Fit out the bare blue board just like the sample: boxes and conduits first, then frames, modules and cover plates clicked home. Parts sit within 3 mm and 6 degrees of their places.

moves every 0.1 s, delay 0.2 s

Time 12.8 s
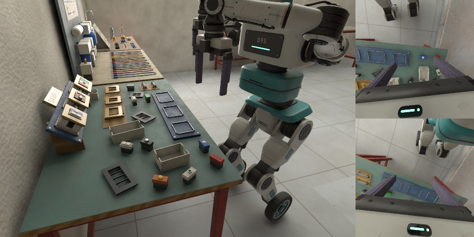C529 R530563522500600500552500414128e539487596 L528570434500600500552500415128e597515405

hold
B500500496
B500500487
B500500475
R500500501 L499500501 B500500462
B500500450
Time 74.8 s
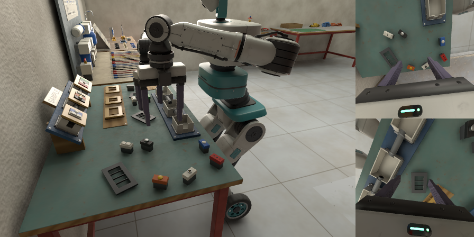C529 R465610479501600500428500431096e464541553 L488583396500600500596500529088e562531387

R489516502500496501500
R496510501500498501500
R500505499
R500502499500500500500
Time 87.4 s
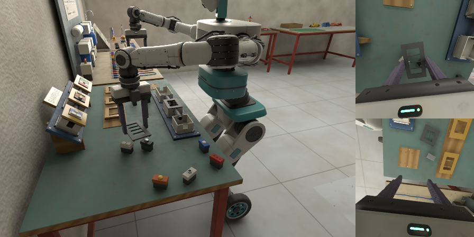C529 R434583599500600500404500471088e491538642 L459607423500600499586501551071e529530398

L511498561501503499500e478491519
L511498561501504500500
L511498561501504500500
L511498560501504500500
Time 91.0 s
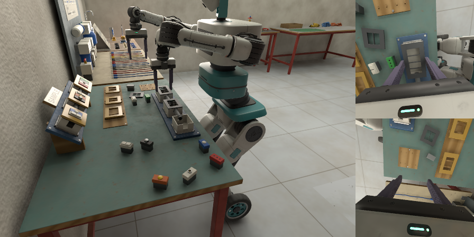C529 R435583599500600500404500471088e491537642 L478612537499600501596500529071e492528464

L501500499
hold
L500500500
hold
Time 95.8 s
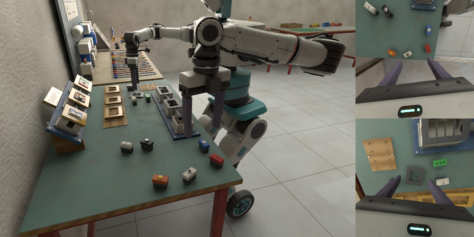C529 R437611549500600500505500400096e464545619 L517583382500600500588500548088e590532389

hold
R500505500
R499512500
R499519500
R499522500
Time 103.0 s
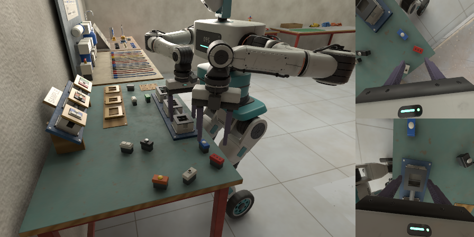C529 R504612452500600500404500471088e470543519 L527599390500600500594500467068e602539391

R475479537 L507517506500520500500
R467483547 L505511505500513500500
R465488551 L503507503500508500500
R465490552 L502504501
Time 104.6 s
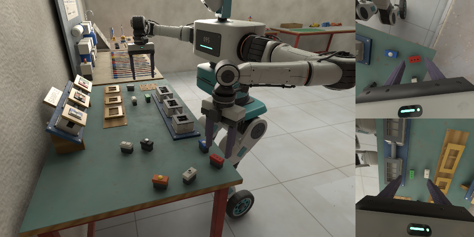C529 R451590529500600499404500471088e455538603 L533611395500600500569500428068e608543393

R465491551e518499527
R467492548e516500522
R470492543
R475493536
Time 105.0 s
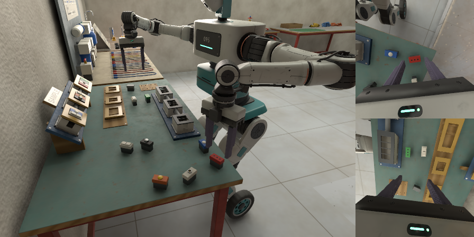C529 R435586551501600500404501471088e464538618 L533611395500600500569500428068e608542393

R481495528
R487497518
R492498511
R496499505
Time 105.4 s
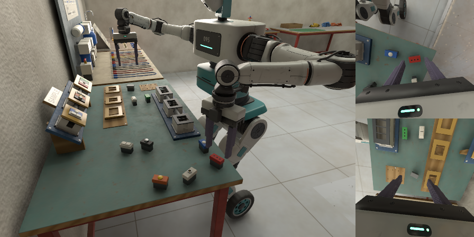C529 R424583568501600500404500471088e468539624 L533611395500600500569500428068e608542393

hold
hold
L500505500
L499511499
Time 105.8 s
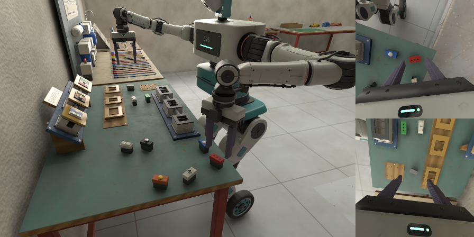C529 R422583571500600500404500471088e469539625 L533611395500600500569500428068e608542393

L499516499
L500518499
L500514500
L500508500
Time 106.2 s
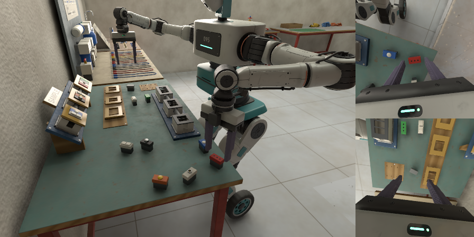C529 R422583571500600500404500471088e469539624 L532615394500600500569500428068e607543392

L500503500
L500501500
hold
hold
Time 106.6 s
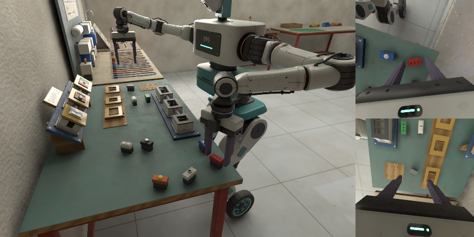C529 R422583571500600500404500471088e469539624 L532619394500600500569500428068e607543392

L500500500500501500460
L500500500500501500460
L500500500500500500460
L500500500500499500460
L500500500500500500460
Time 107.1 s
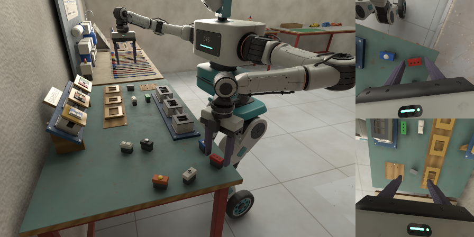C529 R422583570500600500404500471088e469539624 L532619394500600500569500427062e607543392

L500500500500500500490
L500495500500500500490
L500487500500500500490
L498474504500499500500
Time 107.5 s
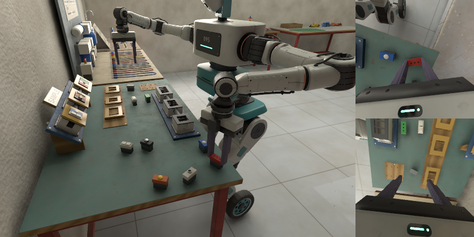C529 R422583570500600500404500471088e469539624 L532619394500600500569500428045e607543392

L495460512500497500500
L489458526500493499500
L483469540500488499500
L479483551501485500500e465484493
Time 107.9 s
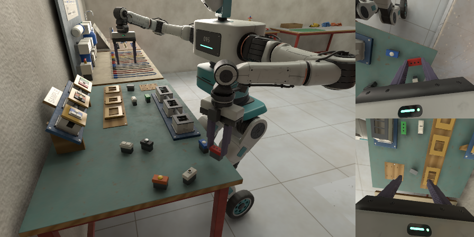C529 R422583570500600500404500471088e469539624 L532611396500600500570500429045e607542392

L477493556501484500500
L477498557501483500500
L476501558501483500500
L476501558501483501500e443484504
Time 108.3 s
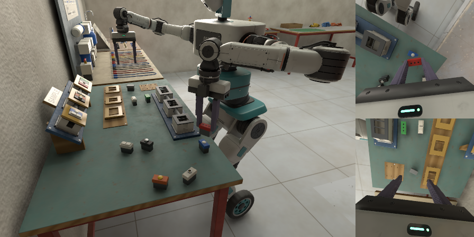C529 R422583571500600500404500471088e469539624 L523599417500600499584499445045e592535389

L476501558501483501500e441482510
L476500558501483501500e439484516
L476500558501483500500e438486522
L476501558501483500500e439488529
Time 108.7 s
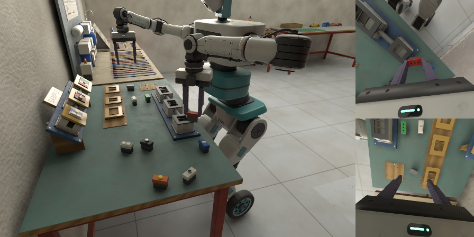C529 R422583571500600500404500471088e469539624 L513599442500600499595499468045e567528391

L475501558501483501500e444488534
L475500559502483501500
L475500558501483501500
L475500558501483501500
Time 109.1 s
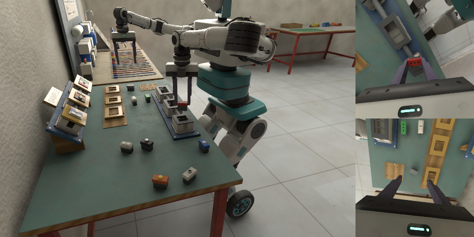C529 R422583570500600500404500471088e469539624 L503599467501600499600499493045e539522403

L475500558501483501500
L476500556501484501500
L478500552501485501500e475497548
L480500545501487501500
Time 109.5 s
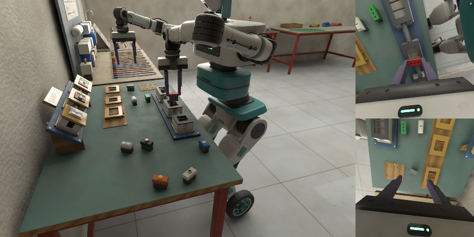C529 R422583571500600500404500471088e469539624 L492599492501600499598499518045e520520424

L483500536501489501500
L488500526501492501500
L492500517501495501500
L496500509501497501500
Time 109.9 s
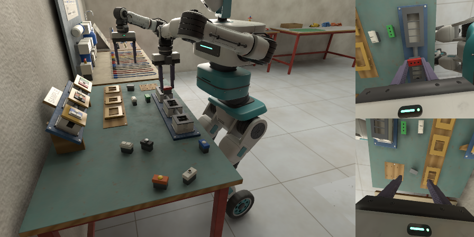C529 R422583571500600500404500471088e469539624 L485599510501600499594499535045e511519443

hold
L499500500
hold
hold
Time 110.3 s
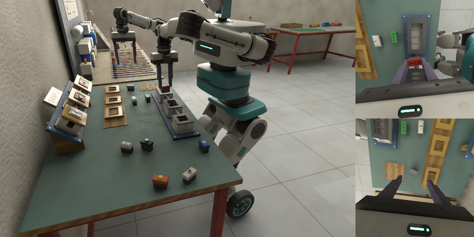C529 R422583570500600500404500471088e469539624 L482599516500600500591500542045e509520447

B500500495
B500500480
R500500501 B500500464
R500500502 B500500455
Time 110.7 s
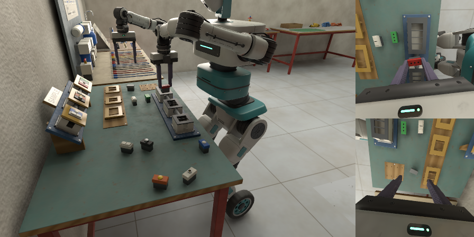C529 R422583571500600500404500471088e469539625 L482599516500600500591500542045e509520447

L500500501 B500500458
B500500473
hold
R500500498 L500500499
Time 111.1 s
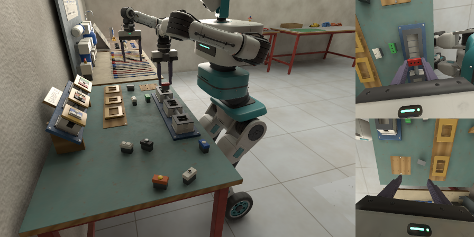C529 R429583588500600500401500483088e482539636 L482599527500600500595500530045e500520455

hold
hold
hold
L499500500
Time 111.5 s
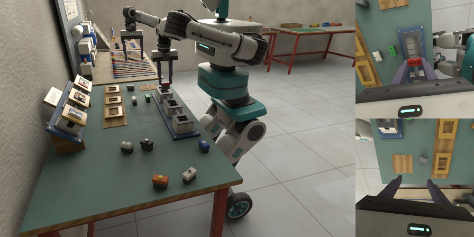C529 R430583590500600500401500485088e483539637 L482599528500600500596500529045e499520456

L499500501
hold
hold
hold
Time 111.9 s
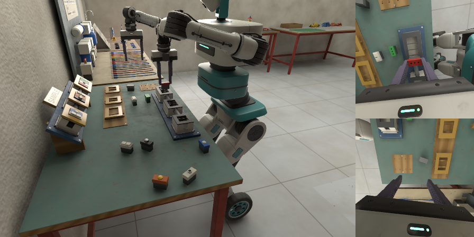C529 R430583590500600500401500485088e483539637 L481599528500600500596500529045e499520456

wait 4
L499503500
L499507499
L499511499
L500513499
L500513500
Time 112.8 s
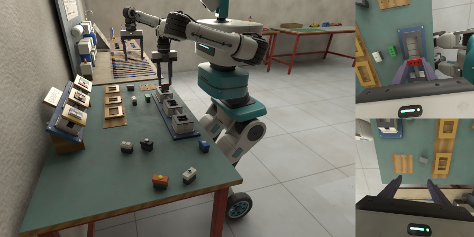C529 R430583590500600500401500485088e483539637 L481601528500600500596500529045e499521456

L500514501
L500514500
L500515500
L500517500
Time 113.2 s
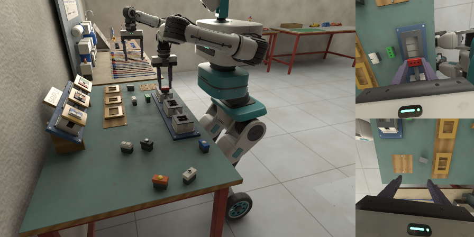C529 R430583590500600500401500485088e483539637 L481607528500600500596500529045e498523456

L500518500
L500519500
L500517500
hold
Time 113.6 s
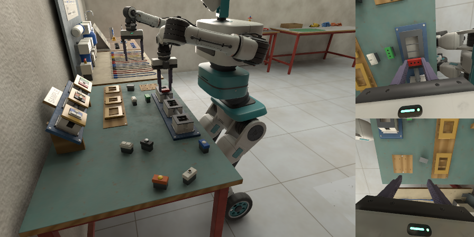C529 R430583590500600500401500485088e483539637 L481610528500600500596500529045e497525457

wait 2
R499500500500500500480 L500507500500501500517
L500501500
R499500500 L500500500
hold
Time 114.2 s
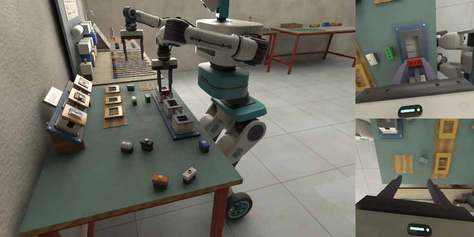C529 R430583590500600500401500485088e483539637 L481610528500600500596500529045e497525457

hold
L500499500
hold
L500498500
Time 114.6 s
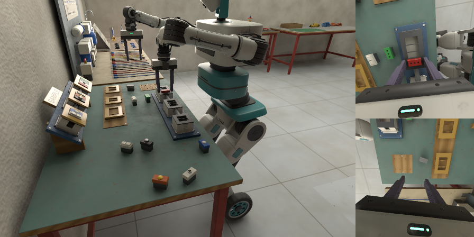C529 R430583590500600500401500485068e483539637 L481611528500600500596500528062e497525457

L500491499
R500501499500501500500 L501482496
R501504492500504500500 L502473483
R502507483500509500500 L504468467
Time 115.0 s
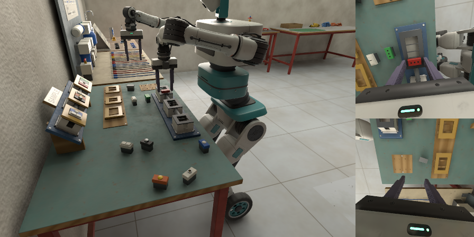C529 R430583590500600500401500485068e483539637 L481609528500600500596500528062e498525456

R504513468500517500500 L506475451
R505518455500525500500 L507485442
R506521447500529500500 L507491439
R506522445500530500500 L507493438e529498447
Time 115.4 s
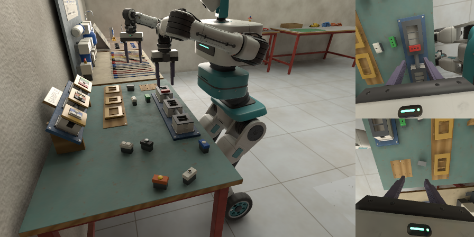C529 R431586582500600500400500500068e480539634 L483597515499600500596501528062e502518442

R507523445499531500500 L507494438e534499449
R507522445499531500500 L507495438e537503452
R507522445500531500500 L508494438e540506455
R506522445500531501500 L508494437e544506459
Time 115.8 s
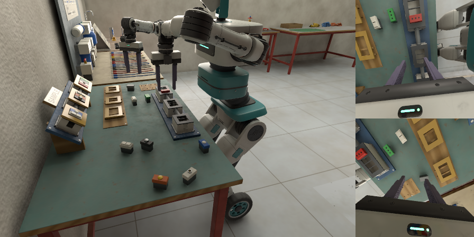C529 R433596559500600501410500543068e470541622 L486593488499600501596501528062e515517418

R506521448499529501500 L507494438
R506519454499526501500 L507494438
R505516462499522500500e490504469 L507493438
R503512470499517500500 L507493438
